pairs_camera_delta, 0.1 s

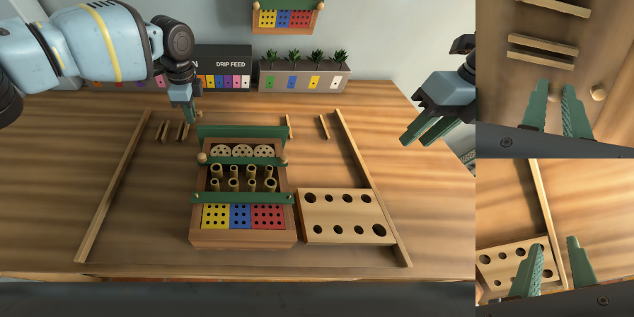R 340 -38 361, 0 60 80, 100 1 -1, 28. L -136 -123 560, 0 60 80, 2 -80 60, 17. Base. Head 0 53. Camera 431, 0 -60 -80

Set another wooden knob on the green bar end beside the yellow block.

R: position x=+0 y=+0 z=+0 | L: position x=+4 y=-16 z=-48 rotation rx=-0.5 ry=+3.3 rz=+4.4 grip=-17 | base forward=+0 left=+0 turn_left=+0.0
